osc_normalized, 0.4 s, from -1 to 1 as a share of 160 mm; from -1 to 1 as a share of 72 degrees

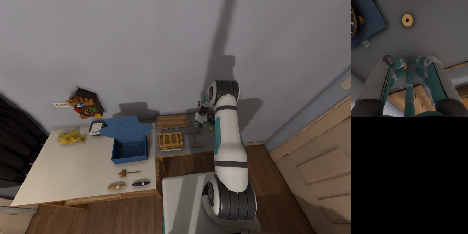R 640 -97 910, 0 0 -100, -17 98 0, 27, tips 0 -21 147, 21 -6 147, 13 18 146, -12 17 147, -20 -6 147. Base. Camera 19 178 1829, 62 -7 -78, -11 -99 0

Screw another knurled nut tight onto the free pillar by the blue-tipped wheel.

[0.069, -0.017, 0.029, -0.001, 0.000, 0.336, 0.66, 0.000, 0.000, 0.000, 0.000, 0.000, 0.000, 0.000, 0.000, 0.000, 0.000, 0.000, 0.000, 0.000, 0.000, 0.000, 0.000, 0.000, 0.000]
